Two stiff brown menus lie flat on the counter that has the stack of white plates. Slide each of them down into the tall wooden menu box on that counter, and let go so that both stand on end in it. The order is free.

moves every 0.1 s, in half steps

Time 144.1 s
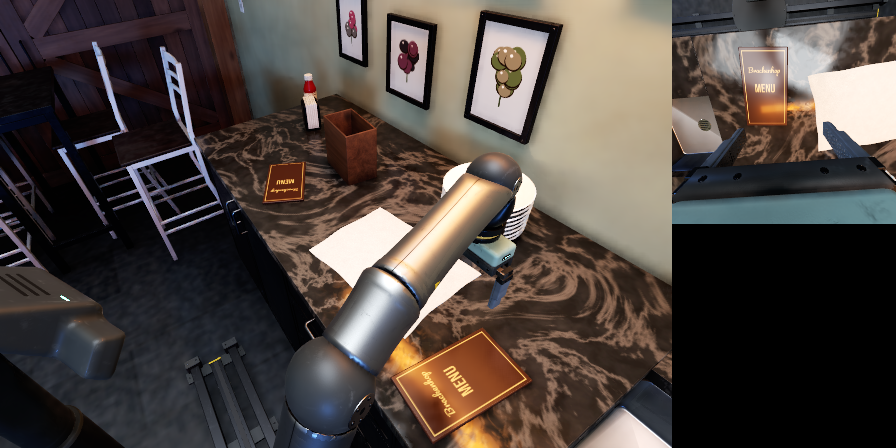C541 R552646363500600500447500585110e492607298

hold
R498516495500498500500
R497542488500496500500
R496566480500494500500
R495582478501492498500
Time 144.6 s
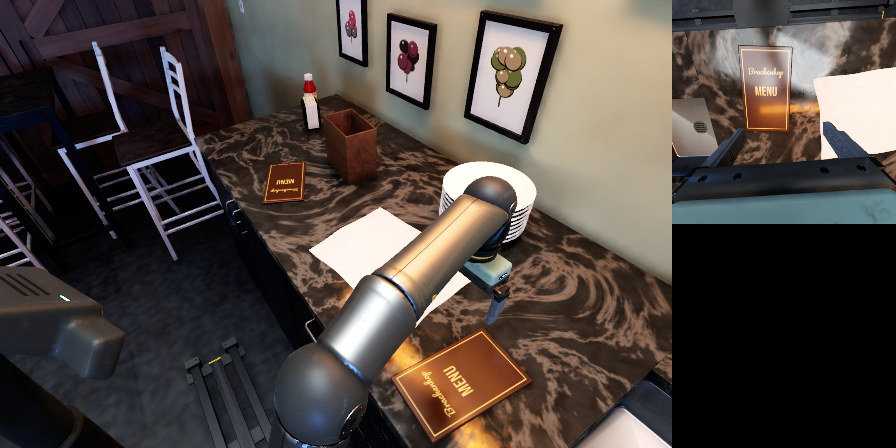C541 R551657360500600500444500583110e489605295

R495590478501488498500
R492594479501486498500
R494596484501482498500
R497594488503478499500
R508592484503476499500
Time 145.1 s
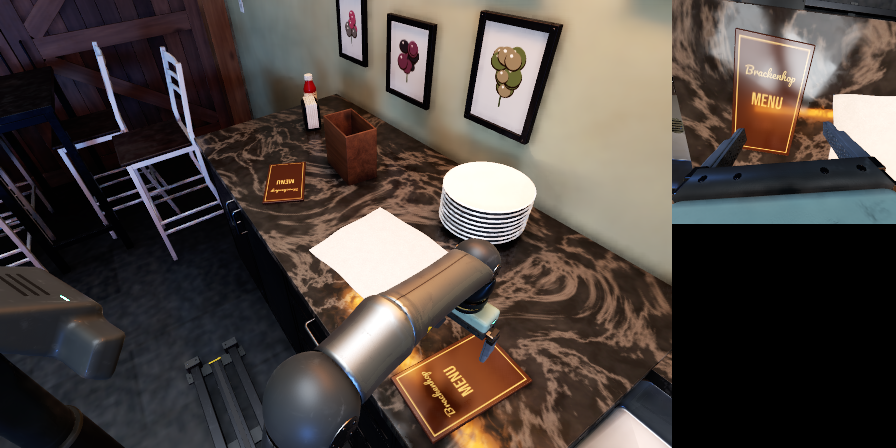C541 R550683355501600502431500572110e487603291

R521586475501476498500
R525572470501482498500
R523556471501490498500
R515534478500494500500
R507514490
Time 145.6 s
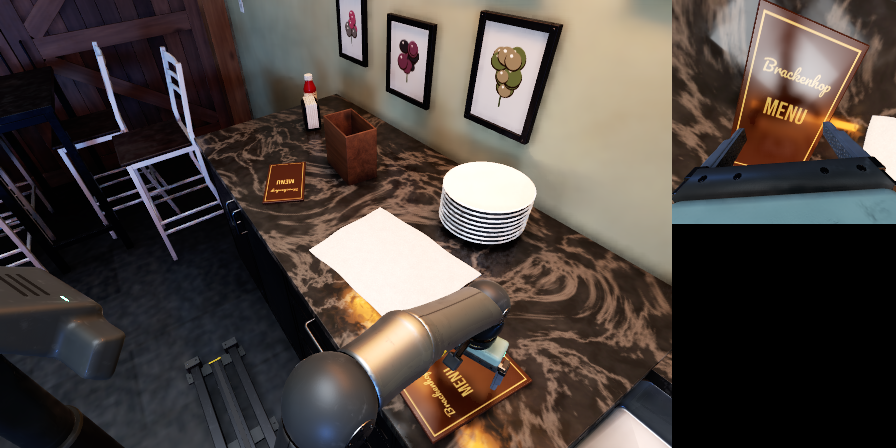C541 R556699348502600502422500563110e492605292

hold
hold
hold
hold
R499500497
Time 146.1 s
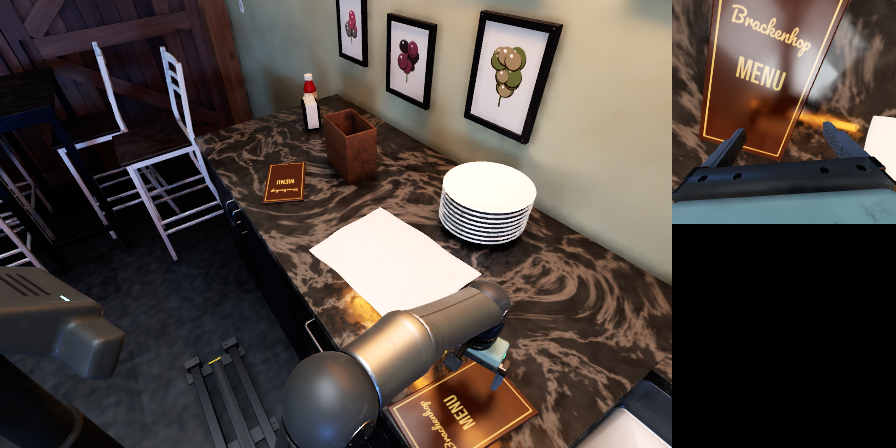C541 R555698348502600502422500563110e492605292

R496504480
R491506463500498500500
R488508450
R489510448
R490516455499498502500
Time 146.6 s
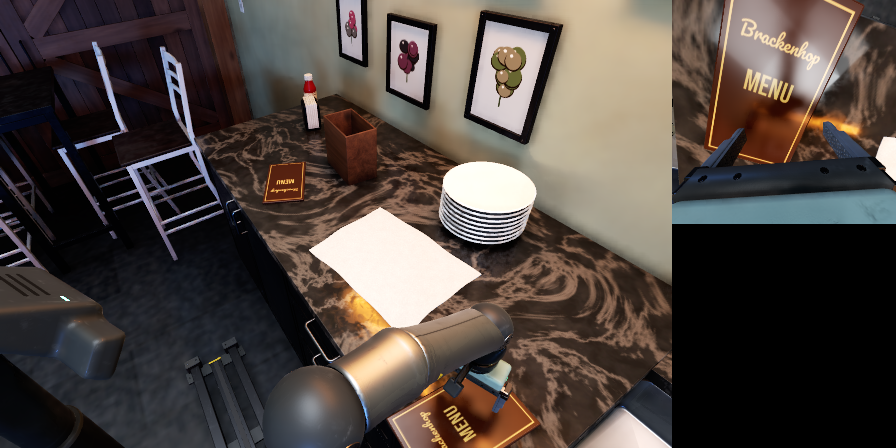C541 R553701337502600502422500562110e488602287

R492522465
R497522483
R495516496
R486510507498504499500
R470508512500510500500
